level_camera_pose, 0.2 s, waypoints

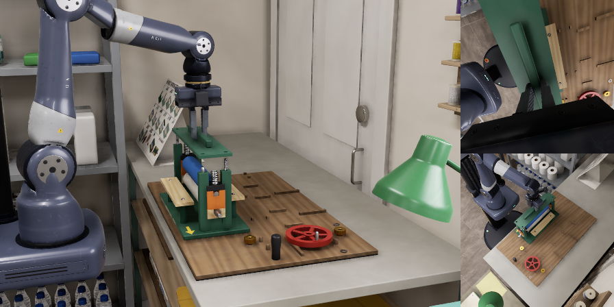R -83 304 1409, 0 100 0, 96 0 28, 16. Base. Camera 1415, 0 25 97, 100 1 0
R479576602500600500596500528016 B500500500

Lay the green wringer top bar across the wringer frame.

R479577602500600500596500528009
